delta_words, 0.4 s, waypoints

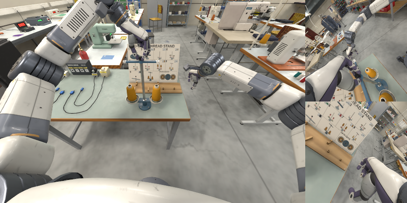R 245 416 523, 0 100 0, 0 0 100, 41, tips 15 8 117, 15 86 118, 6 44 74, -9 41 66, -22 39 59. L -55 208 461, 0 100 0, -100 0 0, 9, tips 15 -34 124, 24 -56 126, 6 -58 125, -10 -42 58, -22 -41 52. Camera 558, 0 74 67, 100 0 0

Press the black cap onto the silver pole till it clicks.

R right 0 open 1t500500500i500500500m500500499r500500500l500500500 L up 2 tipaway 0 open 1t500501500i500499499m500499500r500499499l500500499
